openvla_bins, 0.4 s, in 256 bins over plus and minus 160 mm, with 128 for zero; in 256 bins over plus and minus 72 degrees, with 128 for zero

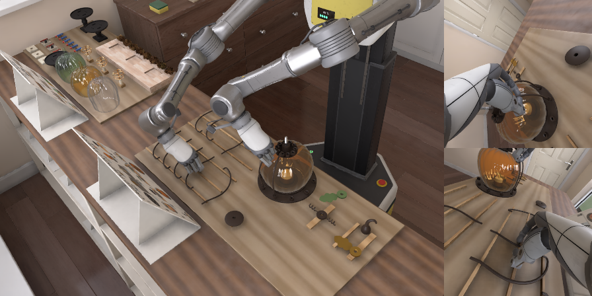R -92 65 1547, 29 57 77, 62 50 -61, 7, tips 17 34 122, 19 68 124, 7 47 80, -11 43 71. L 135 39 1365, 38 50 78, -54 -56 63, 0, tips 18 -42 122, 20 -59 124, 7 -47 70, -11 -41 64. Base. Camera 1903, -10 -72 -69

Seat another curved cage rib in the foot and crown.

128 128 128 128 128 128 19 128 128 128 128 128 128 128 128 128 128 128 128 126 124 123 128 128 128 1 127 132 128 127 123 128 128 128 128 128 128 128 128 128 128
